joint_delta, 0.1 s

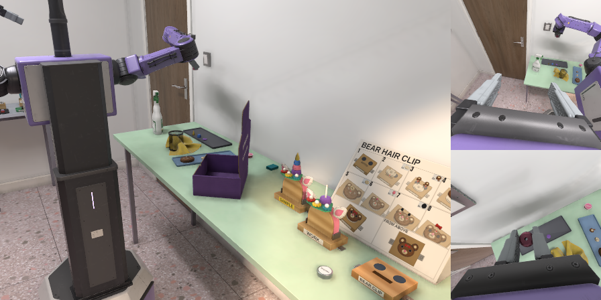R joints 55 120 133 105 27 126 49, 264 -700 395, -18 -59 -79, -96 30 -1, 28. L joints 135 58 88 97 129 79 -61, 438 111 638, 17 -87 -47, -98 -12 -15, 94. Torso joints 756. Base. Camera -1555 248 647, 80 -50 -34, -53 -85 0

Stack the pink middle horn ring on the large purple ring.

R506505495503503497501499 L503502501505500499504500 B496500497
